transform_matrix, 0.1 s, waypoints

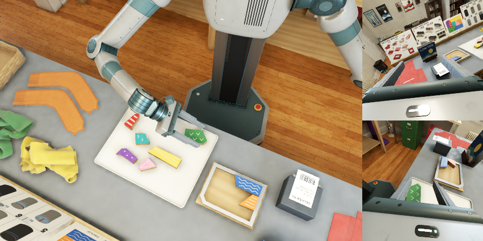R 488 -58 91, 3 80 -60, 100 3 8, 72. L 453 483 342, 88 -35 -33, -42 -89 -19, 128. Base. Camera 905 39 1115, -40 -16 -90, -27 96 -4
right matrix: -0.084 0.996 0.029 0.488 0.602 0.028 0.798 -0.058 0.794 0.085 -0.602 0.091; gripper: 0.072
left matrix: 0.229 -0.420 0.878 0.453 -0.302 -0.888 -0.346 0.483 0.925 -0.186 -0.331 0.342; gripper: 0.128
base: 0.000 0.000 0.000

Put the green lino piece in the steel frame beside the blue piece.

right matrix: -0.068 0.995 -0.072 0.470 0.575 0.098 0.813 -0.093 0.816 0.014 -0.578 0.069
left matrix: 0.229 -0.420 0.878 0.453 -0.303 -0.888 -0.346 0.483 0.925 -0.187 -0.331 0.342
